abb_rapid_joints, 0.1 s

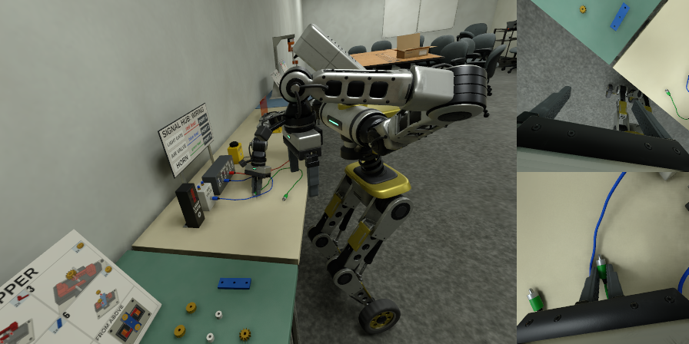R joints 72 40 -84 113 65 -73 33, 441 -83 16, 26 22 -94, 66 -76 0, 14. L joints -12 125 29 96 126 -98 22, 374 369 306, 0 0 -100, 0 -100 0, 110. Torso joints 355. Base. Camera 535 848 599, -11 -88 -46, -97 20 -14
T_ROB_R: MoveAbsJ [72.3,39.8,-84.1,112.7,64.6,-73.1,32.9], vmax, fine, tool0;
T_ROB_R: g_MoveTo 14.1;
T_ROB_L: MoveAbsJ [-12.1,125.4,29.2,96.0,126.3,-98.4,21.8], vmax, fine, tool0;
T_ROB_L: g_MoveTo 110.0;
Set_torso [354.5];
Set_base [0.0,0.0,0.0];

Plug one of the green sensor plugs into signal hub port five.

T_ROB_R: MoveAbsJ [72.6,39.8,-83.8,112.9,65.0,-73.7,33.2], vmax, fine, tool0;
T_ROB_R: g_MoveTo 0.0;
